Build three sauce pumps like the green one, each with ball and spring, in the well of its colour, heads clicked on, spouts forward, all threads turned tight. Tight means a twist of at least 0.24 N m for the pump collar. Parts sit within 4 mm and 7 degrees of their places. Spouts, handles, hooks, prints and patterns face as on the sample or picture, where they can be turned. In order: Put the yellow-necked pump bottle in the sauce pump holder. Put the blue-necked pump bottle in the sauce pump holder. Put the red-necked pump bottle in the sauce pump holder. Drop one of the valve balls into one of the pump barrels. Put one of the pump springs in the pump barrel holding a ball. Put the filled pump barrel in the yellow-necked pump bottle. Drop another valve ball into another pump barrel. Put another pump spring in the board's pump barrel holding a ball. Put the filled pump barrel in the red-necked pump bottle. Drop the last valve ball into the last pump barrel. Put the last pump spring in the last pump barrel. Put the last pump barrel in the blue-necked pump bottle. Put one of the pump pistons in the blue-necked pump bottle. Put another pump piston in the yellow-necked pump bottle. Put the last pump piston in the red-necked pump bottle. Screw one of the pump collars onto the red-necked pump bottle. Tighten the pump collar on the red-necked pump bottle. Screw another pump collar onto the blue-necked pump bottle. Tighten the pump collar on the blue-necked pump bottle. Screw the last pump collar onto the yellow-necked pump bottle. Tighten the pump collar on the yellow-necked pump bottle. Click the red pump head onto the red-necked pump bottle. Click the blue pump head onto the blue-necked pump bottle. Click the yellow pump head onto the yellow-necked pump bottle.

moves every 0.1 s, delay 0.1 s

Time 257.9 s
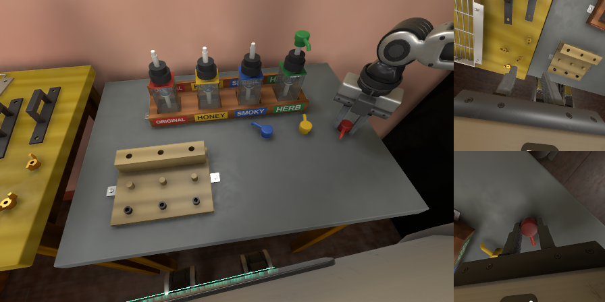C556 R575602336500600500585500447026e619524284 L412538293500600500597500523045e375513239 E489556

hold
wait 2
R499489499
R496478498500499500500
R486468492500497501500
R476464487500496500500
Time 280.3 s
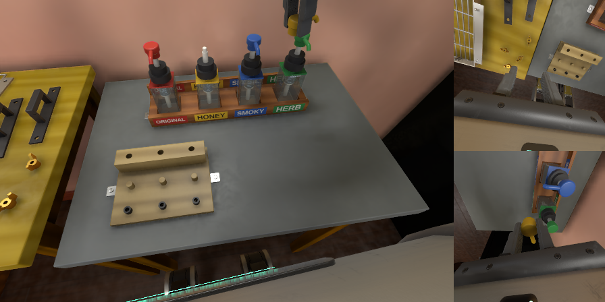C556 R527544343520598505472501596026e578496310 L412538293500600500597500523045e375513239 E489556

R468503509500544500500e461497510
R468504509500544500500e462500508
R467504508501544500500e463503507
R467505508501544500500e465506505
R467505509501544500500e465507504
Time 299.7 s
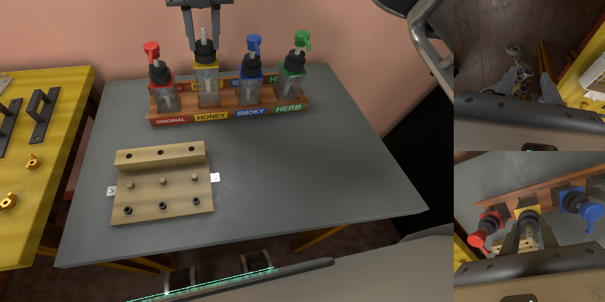C556 R489557353500600500599500510035e552516320 L370572218517598503480500598045e407521161 E489556

R513490466e526493498
R519495460e533497497
R525497460e535500496
R536499466e542502493
R545501474499499500500
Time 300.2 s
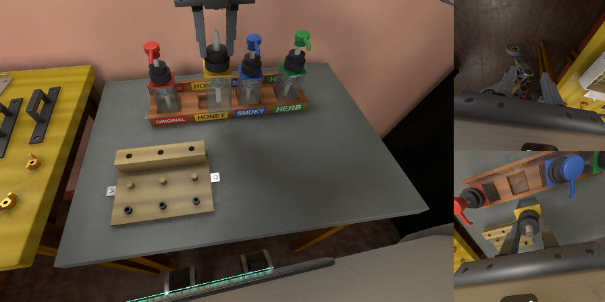C556 R499553334500600501599500511035e571514318 L370572218517598503480500598045e407521161 E489556

R551502480499498500500
R553503484
R555503486500498500500
R555504488500497499500
R555504489499497499500
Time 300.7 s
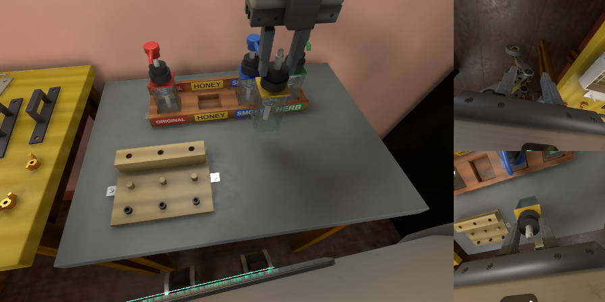C556 R524554325499600501599501513035e593517310 L370572218517598503480500598045e407521161 E489556

R555504490499497500500
R555504490500498500500
R555504490500498499500
R554504489500498499500
R554504488500498500500
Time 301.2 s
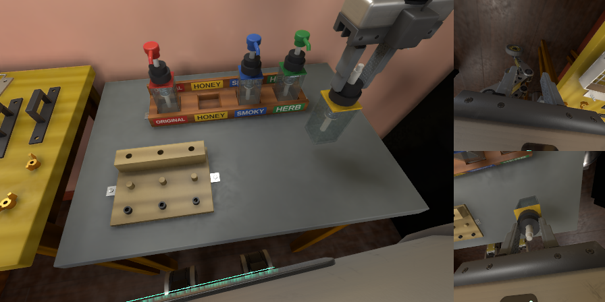C556 R557556319500600500598500518035e619523284 L370572218517598503480500598045e406521161 E489556

R554505486
R553505485
R552504483
R552503482e510506448
R552503481e506507451
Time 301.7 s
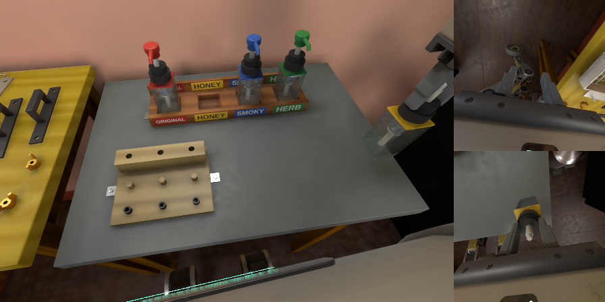C556 R585559311500600500598500520035e629526254 L370572218517598503480500598045e406521161 E489556

R552504481e502504453
R552504480e497496453 L500500500
R551504478e494486454
R550504476e491481457
R548505475e489480462
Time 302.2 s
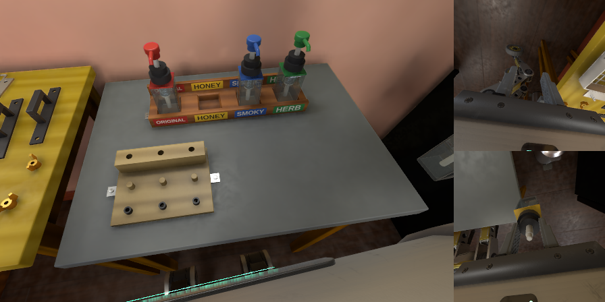C556 R610562301499600500598501520035e628525234 L370572218517598503480500598045e406521161 E489556

R545507473
R541511471
R531521469
R521531469
R514540472
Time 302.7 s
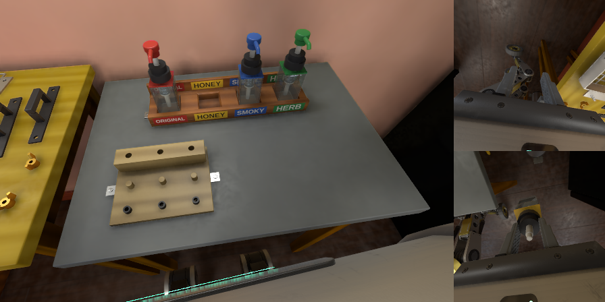C556 R634569285500600500598500520035e621519212 L370571218517598503480500598045e406521161 E489556

R510545474e490508481
R507548476e492510486
R504550478e493511488
R499550479e494511490
R494549480
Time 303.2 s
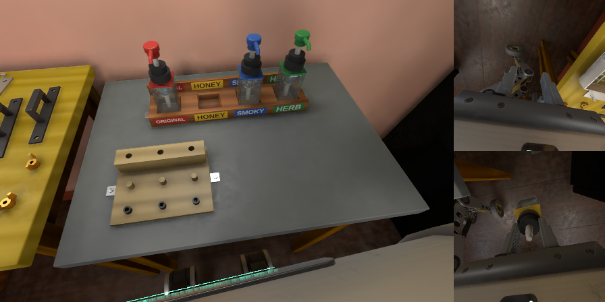C556 R638592273500600500598500520035e617524205 L370572218517598503480500598045e406521161 E489556

R488549481e499496499
R484548483e505485508
R480547484e511481519
R477546485e514486525
R474545485e511503519
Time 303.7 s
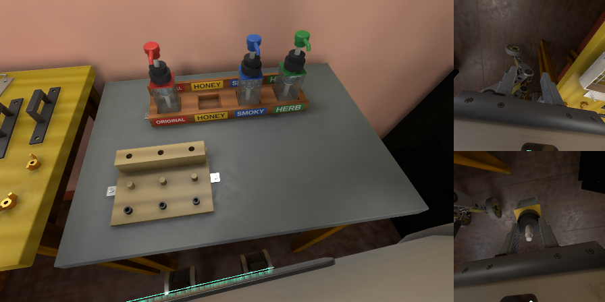C556 R632620263500600500598500520035e618521207 L370572218517598503480500598045e407521161 E489556

R475543487e508517513
R481531492e505517508
R489518495e503512505
R493511496e502508501
R494510497e505503511
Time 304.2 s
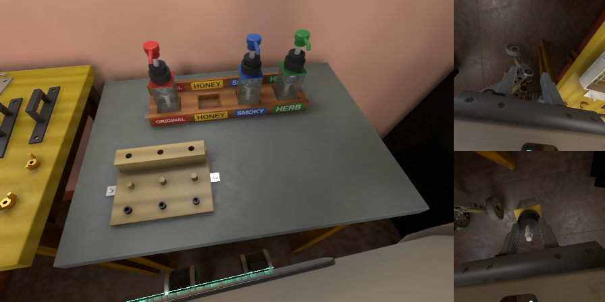C556 R621640257500600500598500520035e622527213 L370572218517598503480500598045e406521161 E489556

R496510498500500499500e513490531
R500509499500500497500e519481560
R493513497500500500500e518484575
R485516495499500502500
R486516494
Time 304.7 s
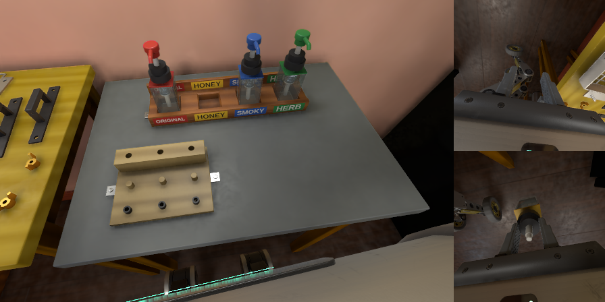C556 R618647255501600501598499520035e629523240 L370572218517598503480500598045e406521160 E489556

R489515496
R488517495
R486521495
R483522495500500501500
R484520496e492526525
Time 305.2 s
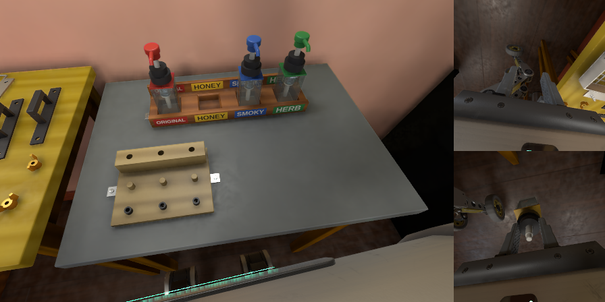C556 R612656253501600500598499521035e628531259 L370573218517598503480500598045e406521161 E489556

R487516497e494521513
R490512497500501500500
R493509498
R495506500
R497503500
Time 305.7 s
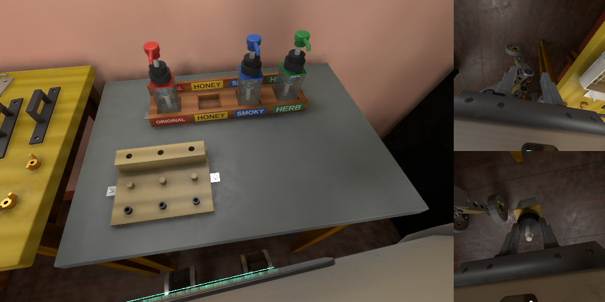C556 R605664251500600500598500520035e624542268 L370572218517598503480500598045e406521161 E489556

R499501499
hold
hold
hold
R500500500
R500502500e501502497 L500503500e500505500
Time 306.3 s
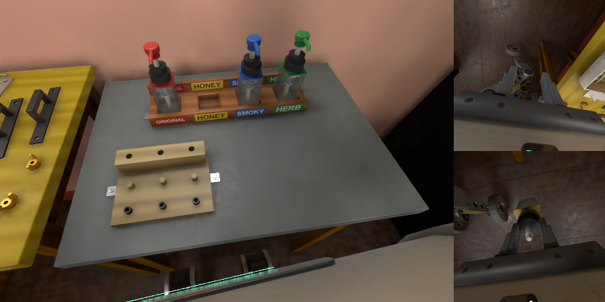C556 R604665251500600500598500520035e624543269 L370572218517598503480500598045e407521161 E489556

R500506500e501506497 L500507500e500509500
R501510500e501509498 L500511500e500512500
R500513501e500513500 L500514500e500514500
R500517500e500517501 L500517500e500517500
R500520500e500521500 L500521500e500520500
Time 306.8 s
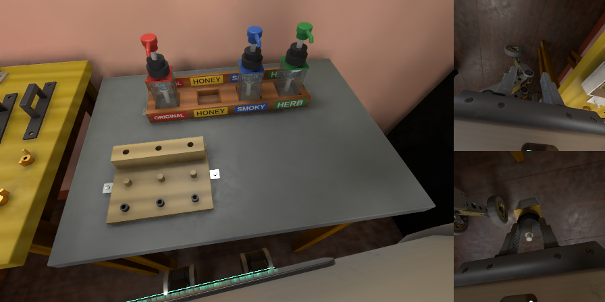C556 R604665251500600500598500520035e624543268 L370573218517598503480500598045e406522161 E489556

R500523500e500523500 L500524500e500522500
R500526499e499526501 L500527500e500523500
R500525500e499525501 L500526500e500523500
R500521500e500521500 L500522500e500522500
R500519500e500519499 L500520500e500521500
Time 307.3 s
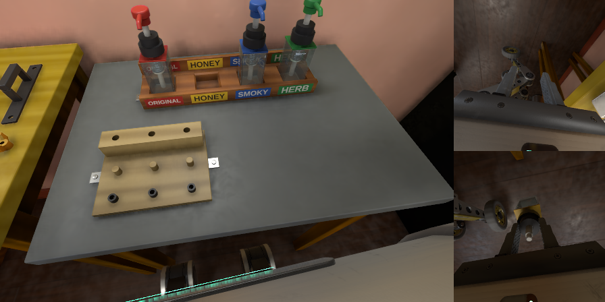C556 R604666251500600500598500520035e624544269 L370574218517598503480500598045e406522161 E489556

R500518500e500518500 L500518500e500518500
R500518500e500518500 L500518500e500518500
R500518500e501518500 L499518500e500518500
R500519499e501519500 L499520500e500520500
R500521500e501521499 L500522500e500522500
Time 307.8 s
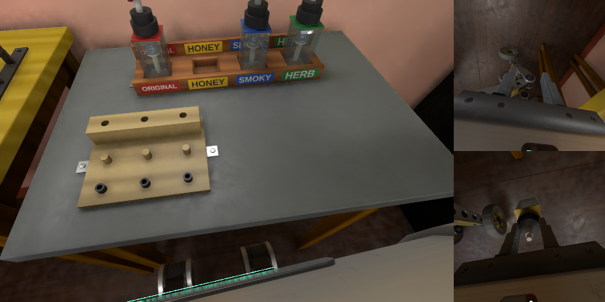C556 R604666251500600500598500520035e624544269 L370574218517598503480500598045e406522161 E489556

R500522500e500522499 L500523500e500523500
R500520500e500520500 L500521500e500521500
R500519500e500519500 L500520500e500520500
R500519500e500519500 L500519500e500520500
R500517500e501517499 L500518500e500519500
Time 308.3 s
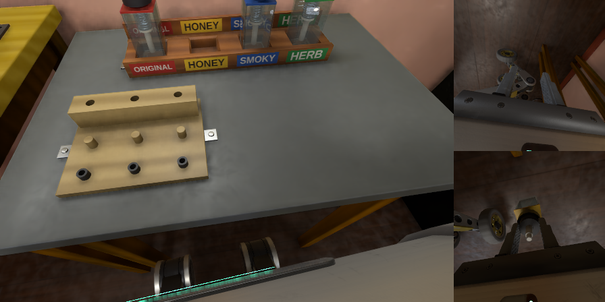C556 R604667251500600500598500520035e624543269 L370574218517598503480500598045e406521161 E489556

R500519500e500519500 L500520500e500519500
R500518500e501518499 L500519500e500519500
R500520500e501520500 L500520500e500521500
R500521500e500521500 L500521500e500522500
R500520500e500520500 L500521500e500521500
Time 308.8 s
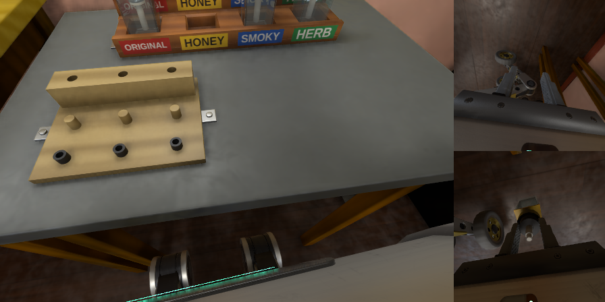C556 R604666251500600500598500520035e624543269 L370574218517598503480500598045e406521161 E489556

R500520500e500520500 L500521500e500520500
R500521500e500521500 L500522500e500520500
R500519500e501519499 L500520500e500520500
R500520499e501520499 L500520500e500521500
R500521500e500521500 L500522500e500522500
